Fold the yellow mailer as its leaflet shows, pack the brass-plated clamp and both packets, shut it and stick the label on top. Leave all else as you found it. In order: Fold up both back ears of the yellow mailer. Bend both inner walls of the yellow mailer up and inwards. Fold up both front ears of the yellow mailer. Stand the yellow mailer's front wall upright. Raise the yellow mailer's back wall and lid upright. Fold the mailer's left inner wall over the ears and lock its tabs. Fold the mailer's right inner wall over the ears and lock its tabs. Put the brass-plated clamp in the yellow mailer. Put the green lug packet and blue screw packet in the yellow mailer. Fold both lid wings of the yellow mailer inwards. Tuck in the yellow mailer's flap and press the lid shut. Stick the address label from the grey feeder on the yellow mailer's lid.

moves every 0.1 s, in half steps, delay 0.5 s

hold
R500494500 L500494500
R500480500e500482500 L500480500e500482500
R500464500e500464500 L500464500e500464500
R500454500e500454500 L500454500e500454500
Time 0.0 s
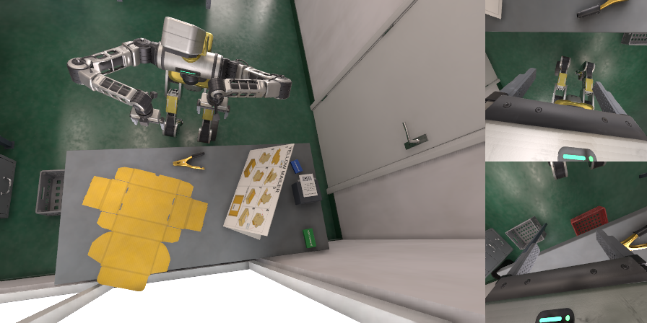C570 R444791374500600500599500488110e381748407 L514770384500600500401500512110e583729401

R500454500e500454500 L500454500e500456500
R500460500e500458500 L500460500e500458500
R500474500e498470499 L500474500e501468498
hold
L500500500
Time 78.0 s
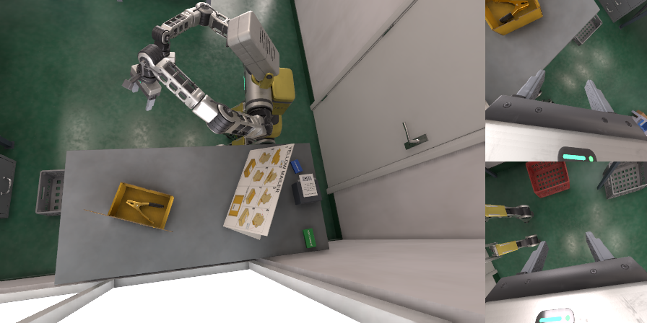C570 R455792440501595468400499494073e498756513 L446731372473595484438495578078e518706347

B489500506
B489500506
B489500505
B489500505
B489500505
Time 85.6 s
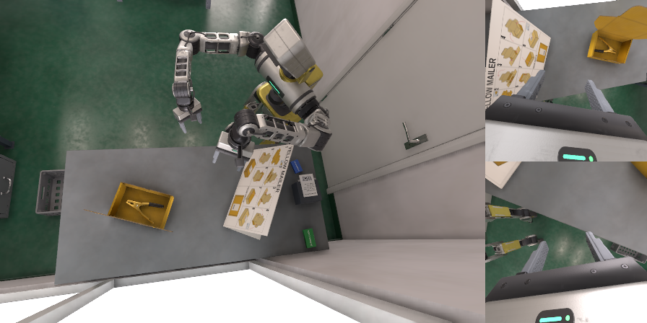C570 R496775368521595475424500435073e486739453 L529714308488595471403496525078e599689330

B470499532
R495502497 B486499515
R494502499 L492504498
hold
hold
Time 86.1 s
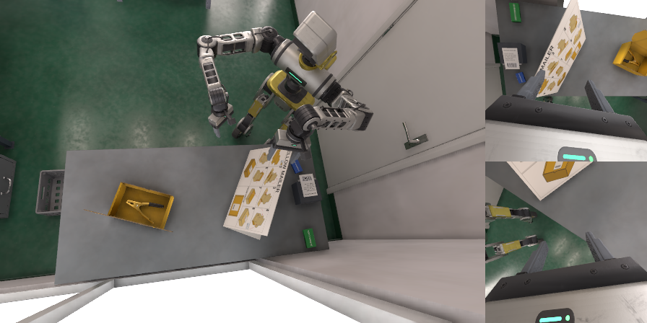C570 R532774368525595480439499421073e503739448 L577713316494595469400495505078e640689351

hold
hold
hold
R527510505498506499500 L514518482497518492500
R560518511496512500500 L530538464493540483500
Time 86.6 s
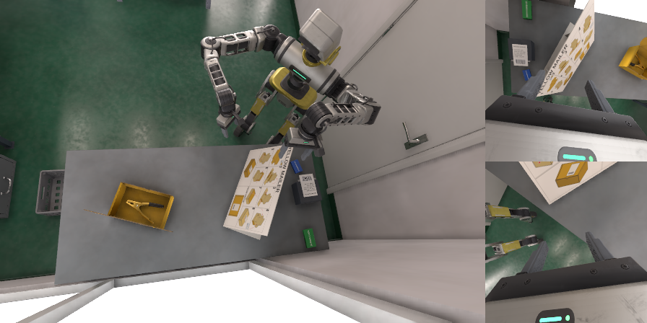C570 R538775368526595481442499419073e508739448 L584714318495595469400495501078e650689359

R589528515491516500500 L546558445491560475500
R606534517489520499500 L556570436489572469500
R617540518488524496500 L560578432491578466500e560534466
R623540514488524494500 L561580430490580463500e558536471
R624542508487522491500 L559582429491580461500e552540473
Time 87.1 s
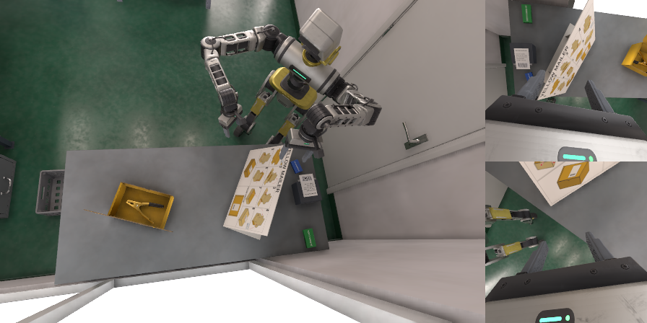C570 R544776369525594478439498421073e508740448 L588717315497594467401501514078e653691356

R622544500487522491500 L558586431492578460500e547542475
R621544488488522489500 L558586431492576460500e542542479
R620542477487522486500 L557586433492574460500e541542483
R616540463489520487500 L556586435493572458500e535542484
R611540452490518488500 L556588436493570458500e530540486
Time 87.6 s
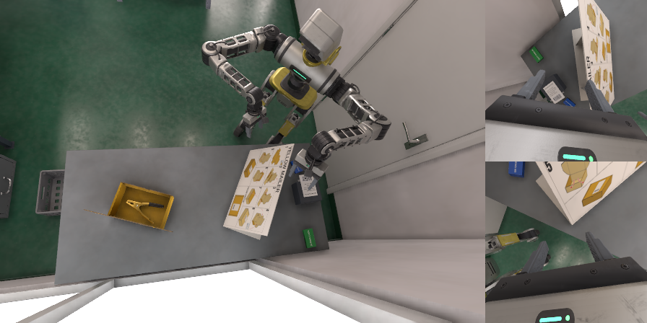C570 R571785373522591464425493434073e509744445 L602735299500592460432529568078e665698349

R604538439492516489500 L556590436495568457500e525546486
R598536429492514489500 L554590436495566457500e522556484
R592534419494512490500 L553590437495566457500
R582532416497510494500 L552592439495566457500
R566528426497508496500 L552592439496564455500e506556488
